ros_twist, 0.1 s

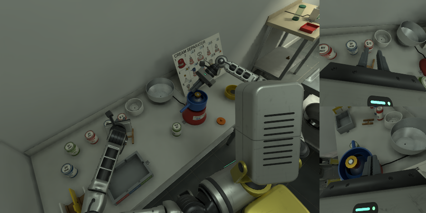R 551 -132 184, 2 78 -62, 100 -4 -2, 3. L 556 304 179, 80 -21 -57, -25 -97 0, 24. Base. Camera 22 306 873, 58 -24 -78, -45 -89 -6

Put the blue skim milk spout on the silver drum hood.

right_twist: {linear: {x: 0.000, y: 0.002, z: -0.041}, angular: {x: 0.00, y: 0.00, z: 0.00}}
right_gripper: {position: 0.000}
left_twist: {linear: {x: 0.000, y: 0.000, z: 0.000}, angular: {x: 0.00, y: 0.00, z: 0.00}}
left_gripper: {position: 0.024}
cmd_vel: {linear: {x: 0.000, y: 0.000}, angular: {z: 0.00}}
